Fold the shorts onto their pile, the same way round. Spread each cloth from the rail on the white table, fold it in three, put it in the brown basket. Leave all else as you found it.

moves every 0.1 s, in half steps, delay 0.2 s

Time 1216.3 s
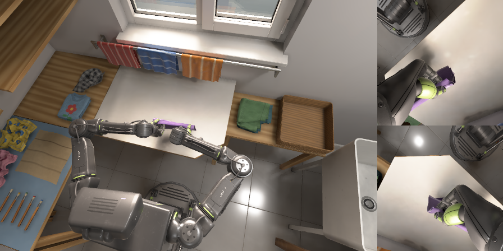C567 R481739344520549585489587453000t513537625i520551626m503549625r487547622l472549609e536700284 L435737356521549585511413547000t513461625i517447626m504447627r487453622l472451609e358693326

R499532494494500503500 L497532494492500501500
R497530486492500503500 L497530486492500501500
R496530480490500503500 L496528480492500503500
R494528474490500503500 L494528474492500503500
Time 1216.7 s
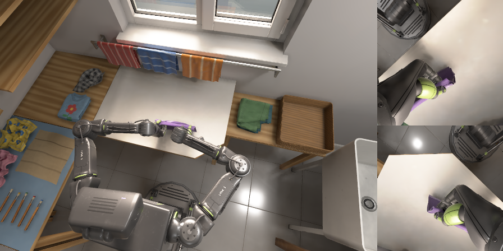C567 R481747346520552583488585449000t513537625i520551626m503549625r487547622l472549609e535704284 L435746357520553583512415551000t513461625i517447626m504447627r487453622l472451609e359697326

R493528469492500503500 L493528469492500501500
R490528463492500501500 L490526463492500501500
R490526457492500501500 L490526457492500503500
R488524453492500503500 L490524453492500503500
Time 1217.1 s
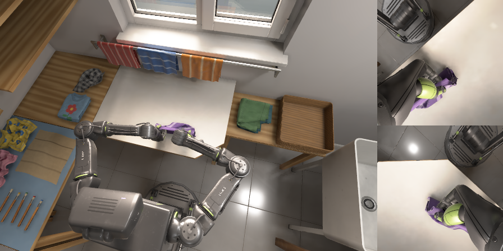C567 R480755339519559579486581443000t513537625i520551626m503549625r487547622l472549609e535708283 L434754351519559579514419557000t513461625i517447626m504447627r487453622l472451610e358701326

R488520455492500503500 L490518453492500501500
R490514461494500501500 L490512461494500501500
R493508471496500500500 L493510471
R496504482 L496504482498500500500
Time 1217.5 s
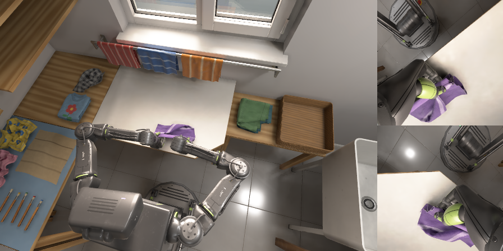C567 R477760330518563575485577438000t513537625i520551626m503549625r487547622l472549609e536711282 L431759341518563575515423562000t513461625i517447626m504447627r487453622l472451609e357704325

hold
L500498498
hold
hold
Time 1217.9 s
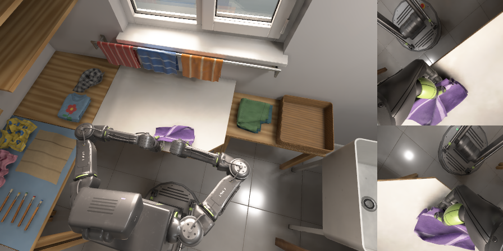C567 R477761327518564574485577437000t513537625i520551626m503549625r487547622l472549609e536712281 L431760338518564574515423563000t513461625i517447626m504447627r487453622l472451610e356705325

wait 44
L500496500t505473488i503517493m501509495r500499500l500499500
L500494500t503485494i503509497m501502497r500493500l499493501
L500492500t501501498i501494499m500493498r500487500l499487500
Lt499508499i497487500m500490499r500489500l499485500
L500494500t500510500i498488499m500490500r500491500l500491499
